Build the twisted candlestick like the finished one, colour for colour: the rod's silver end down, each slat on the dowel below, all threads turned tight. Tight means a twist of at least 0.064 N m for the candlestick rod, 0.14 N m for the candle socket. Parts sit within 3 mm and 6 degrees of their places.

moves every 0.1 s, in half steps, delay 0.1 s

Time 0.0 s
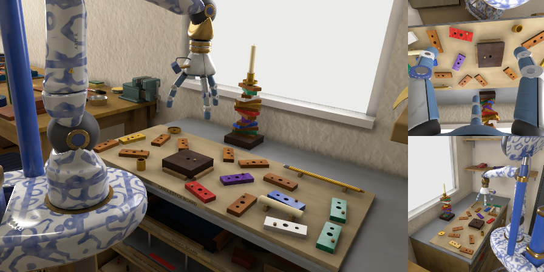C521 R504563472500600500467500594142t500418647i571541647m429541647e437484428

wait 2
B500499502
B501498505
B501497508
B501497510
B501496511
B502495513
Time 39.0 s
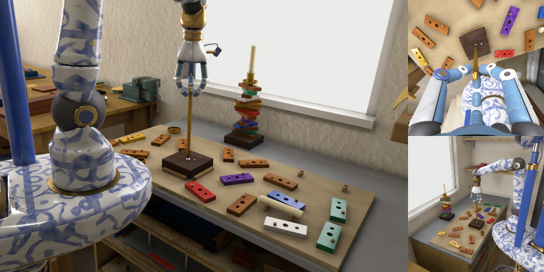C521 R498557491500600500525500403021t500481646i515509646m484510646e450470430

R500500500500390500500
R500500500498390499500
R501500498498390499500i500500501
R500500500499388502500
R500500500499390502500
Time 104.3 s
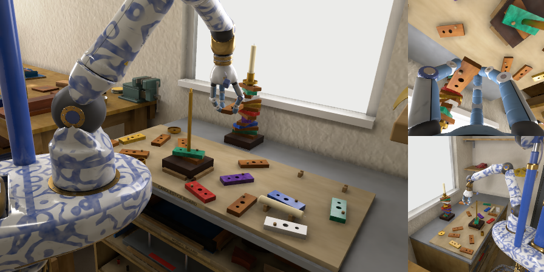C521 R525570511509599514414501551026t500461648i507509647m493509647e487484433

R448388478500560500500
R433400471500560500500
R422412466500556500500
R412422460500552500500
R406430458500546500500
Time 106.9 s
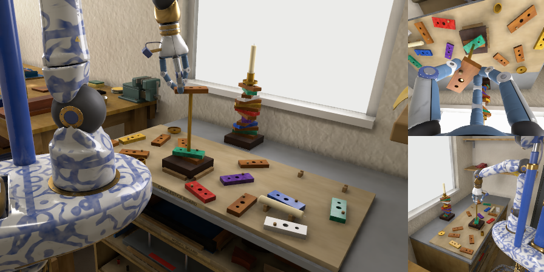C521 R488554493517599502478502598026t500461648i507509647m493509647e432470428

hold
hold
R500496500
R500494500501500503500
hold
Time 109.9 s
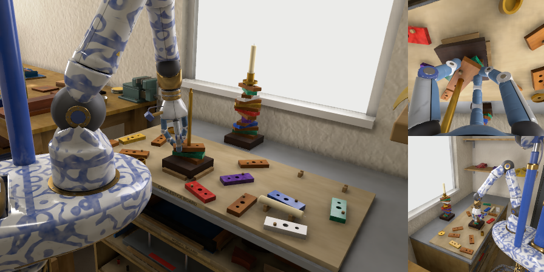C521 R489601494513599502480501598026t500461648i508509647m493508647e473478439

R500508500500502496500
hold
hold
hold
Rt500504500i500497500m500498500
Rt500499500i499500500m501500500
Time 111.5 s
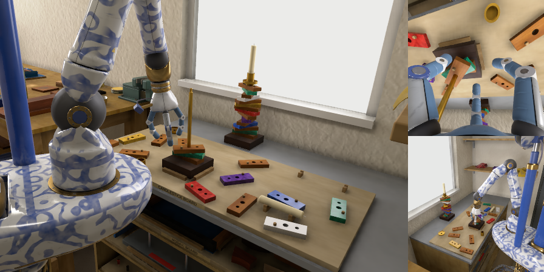C521 R480594497515599502483501599083t500440647i539523647m463522647e465475438

R494464605502522501500t500498499
R532472602502528501500t500502500i502501500
R573488578500528500500t500504500
R604502553501526498500t500504500e560544536
R621510526503526499500t500504500
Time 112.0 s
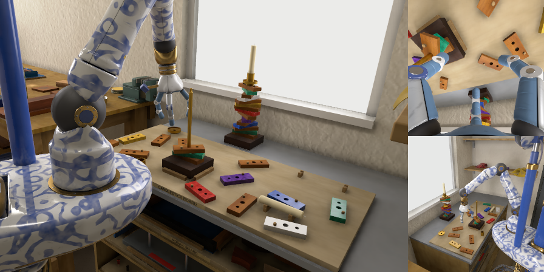C521 R486587522514599497506502600097t500438646i547527646m453527647e473482452

R625512502503528499500t500504500
R621512476502528497500t500505500
R615514451502530497500t500505500
R604514427501530498500t500504500
R593512415501530498500
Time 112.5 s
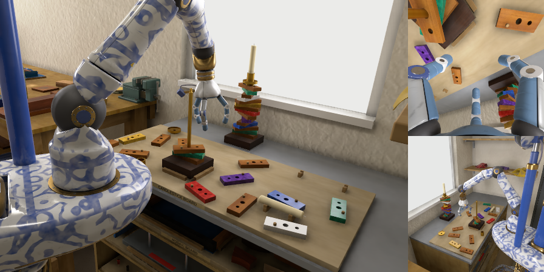C521 R518590517513599495532501595093t500445646i547527647m453527647e486490453

R585514410499528497500
R583520406499526497500e524502456
R579524404500526500500
R576526404500524500500
R574526405499522497500
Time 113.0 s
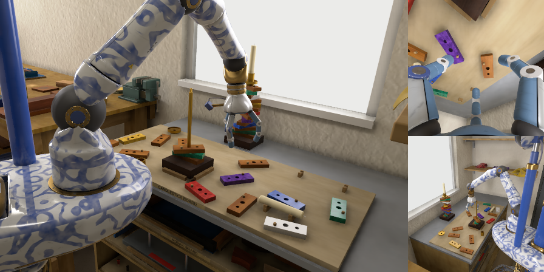C521 R542596490512599492556500583092t500446646i547527647m453527647e494491440

R570530403499520497500
R571532401500520500500
R571532401500518500500
R563528410498516499500
R554524421499514497500e526524467
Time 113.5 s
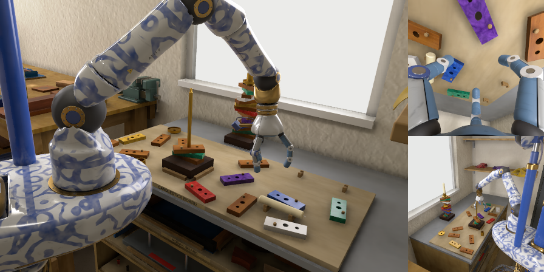C521 R561604465510599489570500571092t500446646i547527647m453527647e502496430

R539518447499508497500
R525512466498504499500
R513504484
hold
hold
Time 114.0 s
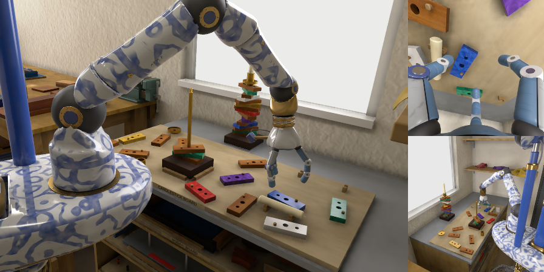C521 R567607456511599488573500568092t500446646i547527647m453527647e505499426

hold
hold
Rt500498500i491495500m509495499
Ri490494501m511494501
Ri494497503m506497503
Ri494496503m506496503
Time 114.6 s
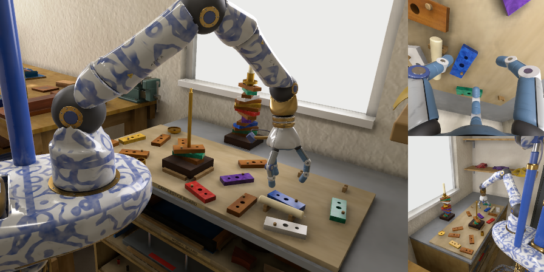C521 R567607457511599488573500569084t500445646i541524647m459524647e505499427

Ri494496502m506496502
Ri492495501m508495501
Ri491495501m509495501
Ri491495500m509495500
Ri490495500m510494500
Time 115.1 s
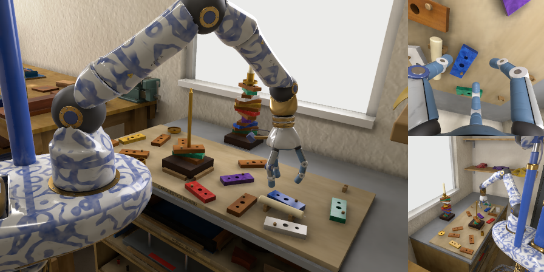C521 R567607457511599488573500569070t500444646i532518650m469518650e505499427

Ri490494499m510494499
Ri490494499m511494498
Ri490494498m511494497
Ri489494497m511494497
R497508501
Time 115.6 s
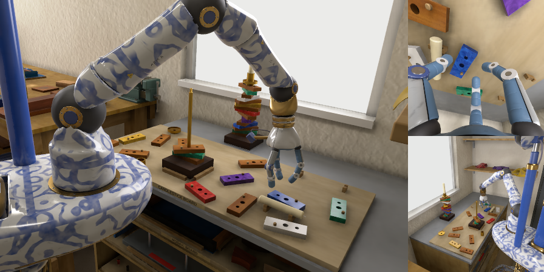C521 R567607457511599488573500569045t500444646i516509649m485509648e505499427

R497520501502502501500i494497498
R497536501
R497546501
R497538501
R498526499
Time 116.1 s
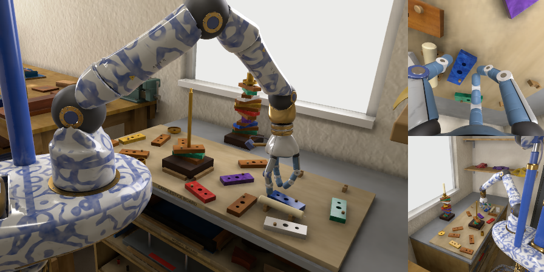C521 R567614457510599489574500568035t500444646i509505647m491505647e507502427

R500514500
hold
hold
hold
Rt500519500i498499500m502499500
hold
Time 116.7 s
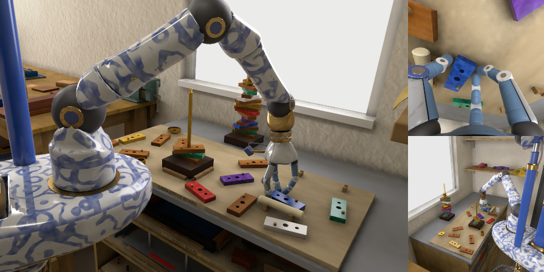C521 R567618457510599489573500568035t500444646i509505646m491505647e508504428

Rt500519500
Rt500518499i499497500m502498500
Rt500520498i498493499m503495499
Rt500518497i498489497m504491497
Ri497484495m504487495
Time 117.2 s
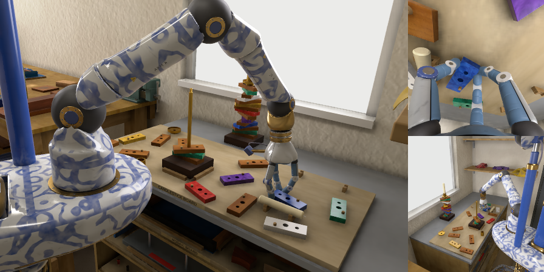C521 R567618457510599489573500568027t500460648i508509648m492509648e508504428

Ri495483493m505484493
Ri493483492m505484493
hold
hold
R500490500
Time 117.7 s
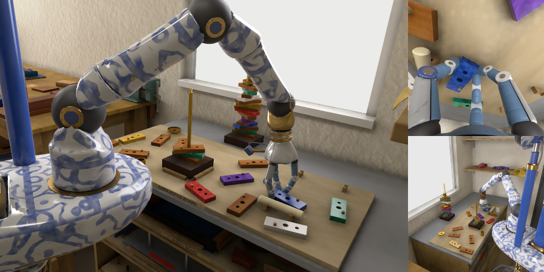C521 R567618457510599489573500568025t500457649i507506647m493505647e508504428

R497474501
R488448504501496498500
R475428510501490498500
R455416518498480499500
R440412526497472501500
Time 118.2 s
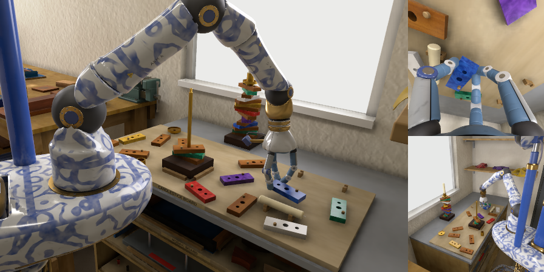C521 R564608458511599490571499570025t500457649i507505647m492505647e503497427

R431410529499464502500e432438484
R428410530499460502500e427442481
R429410528500458500500
R428410530497456501500
R426410530497452501500
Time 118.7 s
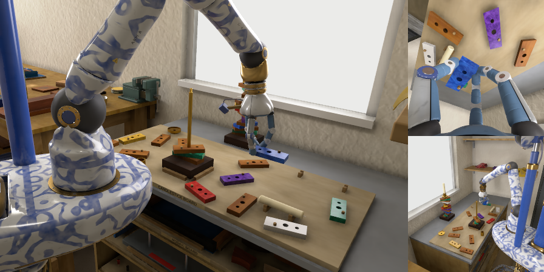C521 R545582466516599494541499591025t500457649i507505647m492505647e479478423

R424412532499450502500
R422416533500450500500
R421418534500450500500
R418420535497450501500
R417420537497450501500
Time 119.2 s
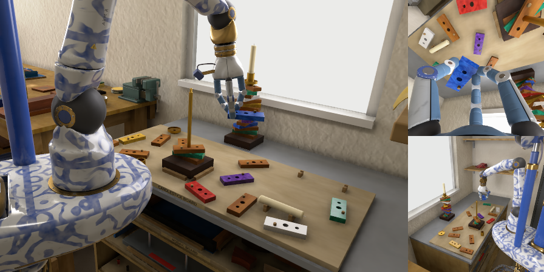C521 R526561473518598500502500600025t500457649i507505647m492505647e456471425

R415424536500452500500
R414428537502454501500
R411428538500458500500
R414432537500462500500
R421438534500466500500
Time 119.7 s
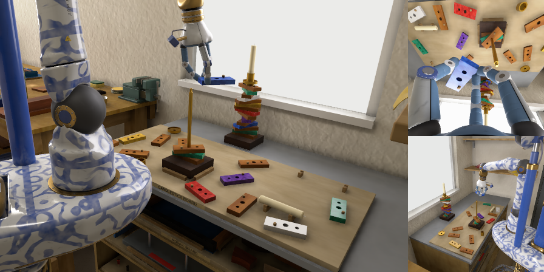C521 R503542483519598506460502592025t500457649i507505647m492505647e427471431

R434448529500474500500
R454462520501484503500
R471476512501490503500
R487488506
hold
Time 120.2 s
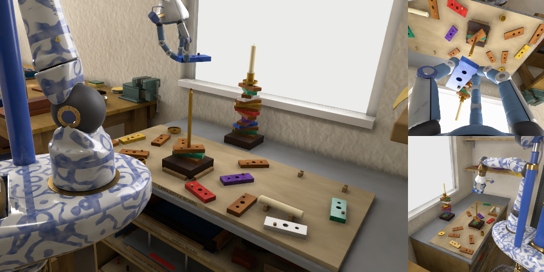C521 R488530489517598510442502582025t500457649i507505647m492504647e417473429

hold
hold
R502510501
R502524501498498499500
R501548503497498498500
